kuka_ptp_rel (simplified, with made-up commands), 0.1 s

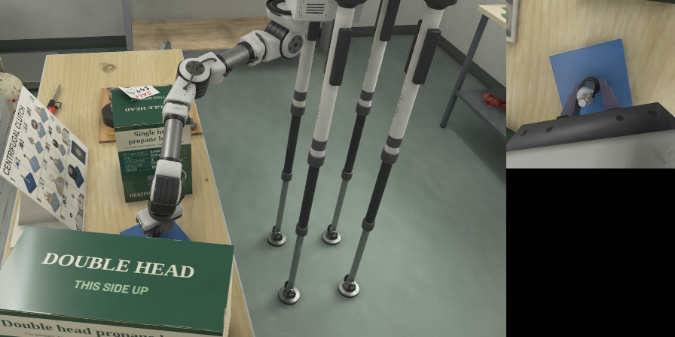R joints -30 88 -112 55 -91 88 145, 648 476 62, 18 -31 -93, -86 -50 0, 32. Torso joints 677. Base. Camera 556 1378 1035, -14 -76 -64, -99 13 6

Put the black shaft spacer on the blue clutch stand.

PTP_REL {A1 0.02, A2 0.02, A3 0.00, A4 0.06, A5 -0.01, A6 -0.01, A7 0.05}
GRIP(47.3)
